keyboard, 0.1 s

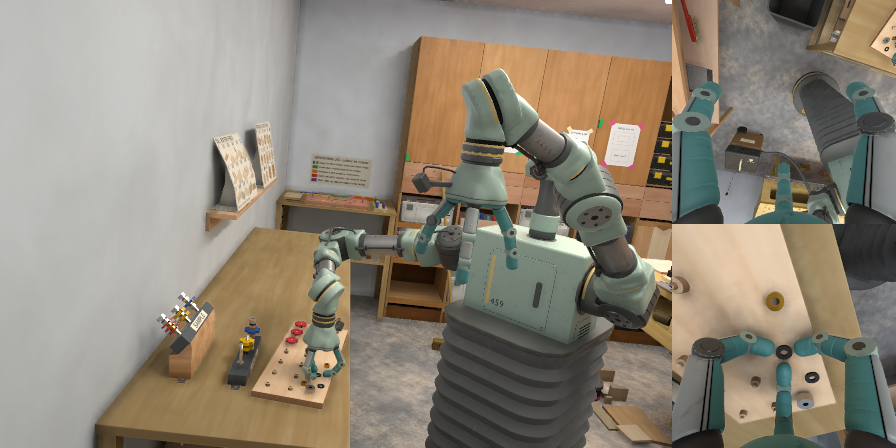R 23 695 1261, 0 100 0, 48 0 -88, 25, tips 0 -20 132, 18 10 132, -18 10 132. L 220 207 769, 0 100 0, -70 0 72, 142, tips 0 82 147, 71 -41 147, -71 -41 147. Base. Camera 711, 2 22 98, 99 -10 0

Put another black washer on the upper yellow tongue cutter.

R> x8 thumb 0 1 0 middle 1 0 0
